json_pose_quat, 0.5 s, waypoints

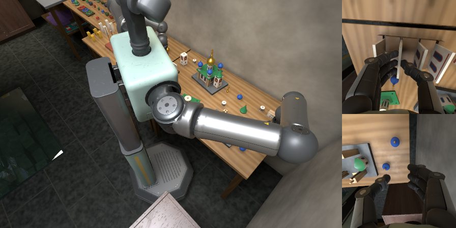R 524 -320 972, 0 0 -100, 36 -93 0, 39, tips 0 -29 145, 23 27 147, 0 28 147, -23 28 146. L 252 467 886, -7 -3 -100, 93 37 -8, 3, tips 0 12 146, 23 -9 147, 0 -9 147, -23 -9 147. Base. Camera -33 -574 1865, 16 54 -82, 93 -36 -5
{"right": {"position": [0.524, -0.320, 0.972], "rotation": [0.001, -0.983, -0.185, -0.003], "gripper": 0.039, "thumb": [0.000, -0.029, 0.145], "index": [0.023, 0.027, 0.147], "middle": [0.000, 0.028, 0.147], "ring": [-0.023, 0.028, 0.146]}, "left": {"position": [0.252, 0.467, 0.886], "rotation": [0.019, -0.560, -0.827, 0.033], "gripper": 0.003, "thumb": [0.000, 0.012, 0.146], "index": [0.023, -0.009, 0.147], "middle": [0.000, -0.009, 0.147], "ring": [-0.023, -0.009, 0.147]}, "base": [0.000, 0.000, 0.000]}

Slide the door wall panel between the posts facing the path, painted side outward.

{"right": {"rotation": [0.002, -0.983, -0.185, -0.003], "index": [0.023, 0.027, 0.146]}, "left": {"position": [0.252, 0.467, 0.911], "rotation": [0.022, -0.560, -0.828, 0.034], "gripper": 0.000, "thumb": [0.000, -0.019, 0.126], "index": [0.023, 0.007, 0.139], "middle": [0.000, 0.007, 0.139], "ring": [-0.023, 0.007, 0.139]}, "base": [-0.001, 0.000, 0.000]}
